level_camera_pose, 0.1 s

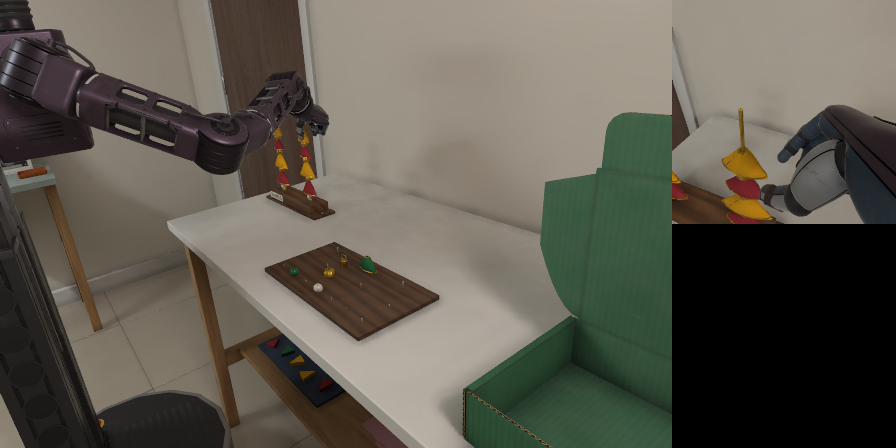R -92 234 1203, -28 83 49, 84 -4 55, 15, tips 13 20 105, 12 58 105, 6 37 60, -8 33 54, -18 33 49. Base. Camera 458, -3 38 93, 100 9 0
R477558551472583549584496555015t500500500i500500500m500500500r500500500l500500500 B500500500

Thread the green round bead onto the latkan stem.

R479561538470582548582497557015m500500501
